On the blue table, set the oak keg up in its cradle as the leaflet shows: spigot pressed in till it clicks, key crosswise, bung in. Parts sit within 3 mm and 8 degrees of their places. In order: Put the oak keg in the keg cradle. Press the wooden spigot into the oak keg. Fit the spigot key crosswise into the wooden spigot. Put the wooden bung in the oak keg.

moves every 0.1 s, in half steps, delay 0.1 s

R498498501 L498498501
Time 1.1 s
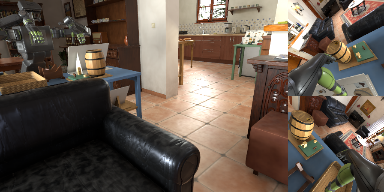C519 R293512634499600500582501442096t515488623i521606624m504606625r487607622l472604602e213492609 L347522700500600501418499557096t515512623i521394624m504394625r487393622l472396602e346499784

Lt500501499i500498499
Lt500508497i500491496m500495498r500498499
Lt499515492i500484491m500490494r500492495l499495497
Lt501520487i500479485m500481487r500485490l499489492
Lt502517487i500483488m500482486r500483488l498482484
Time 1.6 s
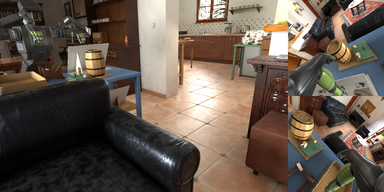C519 R293512634499600501582501442096t515488623i521606624m504606625r487607622l472604602e213492609 L347522700500600501418499557096t515523618i521385620m504387621r487388619l471393601e346499784

Lt499510491i500490490l499487488
Lt499504495i500495494m500493494r500492494
Lm500497498r500494495l499496495
L499498503
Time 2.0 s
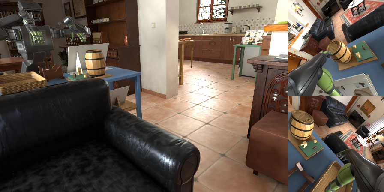C519 R293512634499600501582501442096t515488623i521606624m504606625r487607622l472604602e213492609 L347522700500600501418499557096t515536607i521371608m504370609r487372607l470378587e346499784

R499492503 L499492503
R499478503e502482499 L499480503e500482500
R499462503e500464500 L498462501e502462499
R499452503e503456501 L498450501e501456497
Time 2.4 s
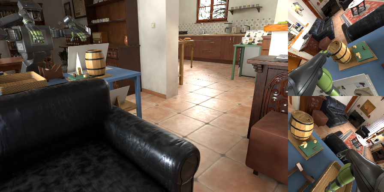C519 R293509634499600501582501442096t515488623i521606624m504606625r487607622l472604602e213487609 L347518700500600501418499557096t515536606i521370607m504370608r487369604l469376585e346495784

R496452502e503460501 L499452503e501462497
R498460501e502466499 L499462503e500466500
R499460503e502462499 L498462501e500462500
R499460503e500458500 L498460501e500460500
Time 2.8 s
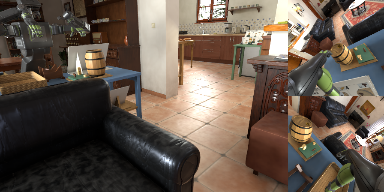C519 R293500634499600501582501442096t515488623i521606624m504606625r487607622l472604602e213479609 L347509700500600501418499557096t515536606i521370607m504370608r487369604l469376585e346486784

R499468503e497464499 L498466501e501464502
R498482501e497480499 L497482503e501480502
hold
hold
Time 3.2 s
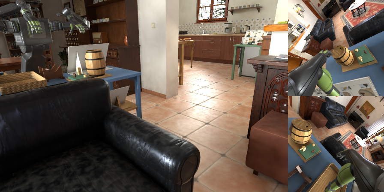C519 R293494634499600500582501442096t515488623i521606624m504606625r487607622l472604602e213474609 L347504700500600501418499557096t515536606i521370607m504370608r487369604l469376585e346481784

hold
L498496501
hold
B501505497
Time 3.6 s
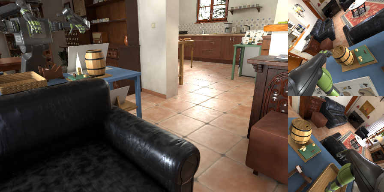C519 R293494634499600501582501442096t515488623i521606624m504606625r487607622l472604602e213474609 L347504700500600501418499557096t515536606i521370607m504370608r487369604l469376585e346481784

B502515492
B504527485
B506539479
B508547474
